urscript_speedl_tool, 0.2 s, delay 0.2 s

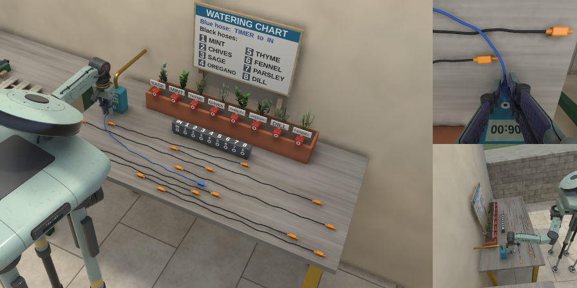R -422 1269 1586, 3 100 7, -91 0 42, 13. Base. Camera 1320, 4 67 74, 100 -6 0

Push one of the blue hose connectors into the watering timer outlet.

speedl(in_tool([-0.021, 0.005, 0.002, 0.03, -0.03, 0.00]), a=5)
rq_move(255)
set_base([0.000, 0.000, 0.00])
